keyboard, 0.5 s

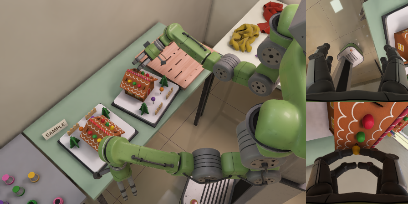R -88 977 880, -74 56 -36, -7 -60 -80, 12, tips 18 -15 130, 18 13 130, -18 8 128, -18 -9 129. L -112 964 315, 0 100 0, -43 0 90, 126, tips 18 74 147, 18 -74 147, -18 -74 147, -18 74 147. Base. Camera 1100, 0 83 56, 100 0 0

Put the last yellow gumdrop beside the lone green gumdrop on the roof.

R> a4 f8 s6 x12
